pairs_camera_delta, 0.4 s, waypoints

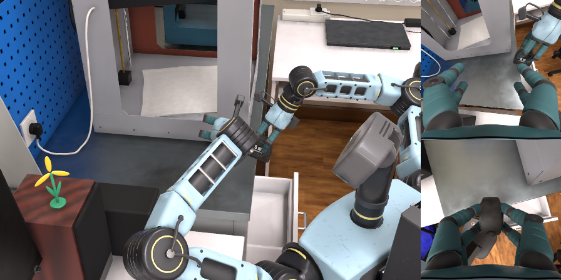R 148 6 1452, -44 73 53, 39 -37 84, 25, tips 19 -20 130, 19 21 131, -19 21 131, -19 -20 131. L 36 -20 1263, -9 -6 99, 96 26 11, 87, tips 19 51 131, 19 -52 131, -19 -52 131, -19 52 131. Camera 1773, -1 -81 -59

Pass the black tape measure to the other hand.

R: position x=-86 y=-37 z=-69 rotation rx=-0.6 ry=-16.0 rz=-4.3 grip=-15 thumb thumb_x=+0 thumb_y=+26 thumb_z=-12 index index_x=+0 index_y=-39 index_z=-23 middle middle_x=+0 middle_y=-39 middle_z=-22 ring ring_x=+0 ring_y=+37 ring_z=-22 | L: position x=+0 y=+0 z=+0 rotation rx=+0.0 ry=+0.0 rz=+0.0 grip=+1 thumb thumb_x=+0 thumb_y=+0 thumb_z=+0 index index_x=+0 index_y=+0 index_z=+0 middle middle_x=+0 middle_y=+0 middle_z=+0 ring ring_x=+0 ring_y=+0 ring_z=+0
